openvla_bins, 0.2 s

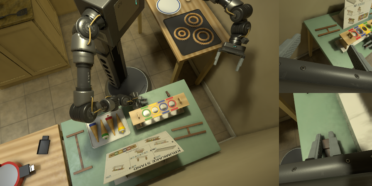R 45 58 1195, 74 6 68, 26 90 -36, 16. L 486 -150 930, -29 94 17, -94 -31 16, 110. Base. Camera 1149, -3 -37 -93

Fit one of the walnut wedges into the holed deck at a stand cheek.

128 125 122 128 128 128 0 128 128 128 128 128 128 255 128 128 128
